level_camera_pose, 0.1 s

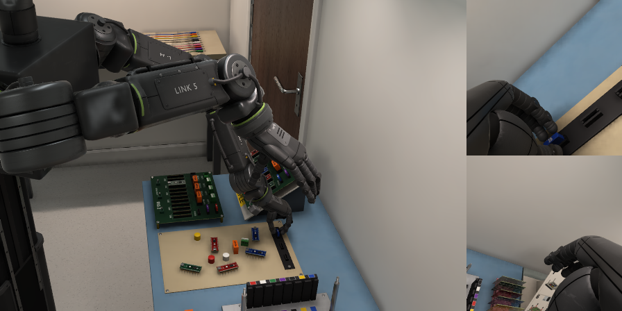R 96 517 727, 0 100 0, 97 0 -24, 81, tips 13 -10 103, 18 89 104, 3 90 105, -11 90 102, -24 88 86. L 156 995 1183, 0 100 0, -98 0 -19, 11, tips 12 -27 105, 20 -51 105, 6 -51 105, -9 -34 55, -18 -33 50. Base. Camera 1020, 2 54 84, 100 -3 0
R524629432500600500597500476081t500500500i500500500m500500500r500500500l500500500 L539749546500600500402500481011t500500500i500500500m500500500r500500500l500500500 B500500500

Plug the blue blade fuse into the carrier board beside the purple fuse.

L539749546500600500402500481009t500497500i500503500m500503500r500500499
